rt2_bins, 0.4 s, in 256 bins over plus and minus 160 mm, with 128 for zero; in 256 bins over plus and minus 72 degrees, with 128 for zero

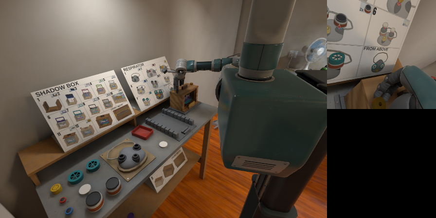R 335 -629 1009, 2 0 -100, 27 -96 1, 18, tips 15 31 124, 24 63 125, 6 65 125, -10 40 60, -21 40 55. Base. Camera 168 385 1447, 22 -84 -50, -97 -23 -4

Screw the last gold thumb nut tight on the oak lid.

0 128 128 128 129 128 43 247 128 127 128 128 129 128 128 129 128 128 129 126 128 129 126 128 128 128
